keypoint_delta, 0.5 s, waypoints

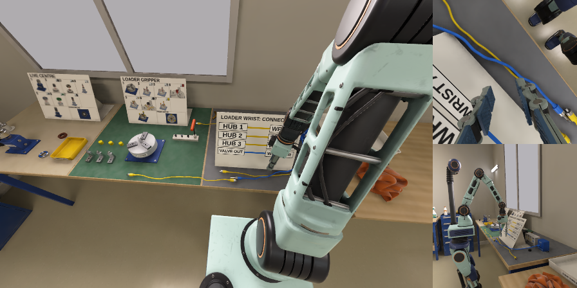R 266 603 356, 1 100 0, -49 0 -87, 36. Base. Camera 1560, 0 79 62, 100 0 0

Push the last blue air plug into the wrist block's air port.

R355540472474499507527499492
